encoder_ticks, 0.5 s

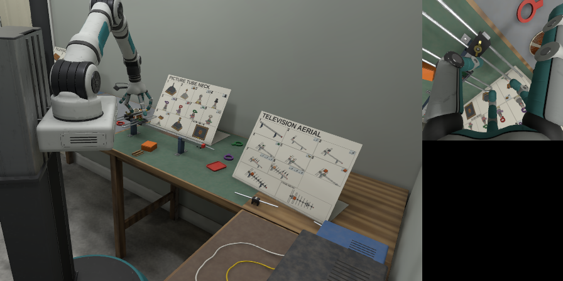R joints -75 51 80 -7 43 48, 253 632 129, 11 8 -99, 84 53 13, 72, tips 0 -41 145, 113 -37 129, 27 37 147, -27 37 146, -112 -36 130. Torso joints 697. Base. Camera 230 -1012 676, 23 89 -40, 97 -22 7
1196,2629,2956,1968,2538,2589,72,0,-41,145,113,-37,129,27,37,147,-27,37,146,-112,-36,130,697,0,0,2048

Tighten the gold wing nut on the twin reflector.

1191,2610,3000,1941,2543,2868,86,0,-63,148,114,-37,128,27,36,147,-27,36,146,-114,-37,128,697,0,0,2048
